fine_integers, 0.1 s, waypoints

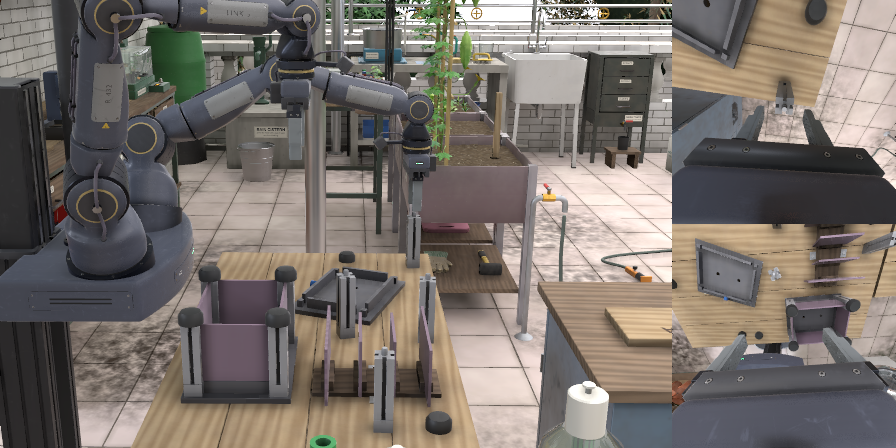R 415 -162 379, 0 0 -100, 0 -100 0, 110. L 669 254 160, 0 0 -100, -5 100 0, 56. Base. Camera 486 -1600 673, 0 96 -29, 100 0 0
41532,-16217,37903,-31415,12,36,11000,66947,25385,15959,762,-31387,19,5563,0,0,0

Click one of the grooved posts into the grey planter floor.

41549,-16236,37887,-31415,11,19,11000,66947,25385,13959,763,-31385,19,4663,8,-9,2
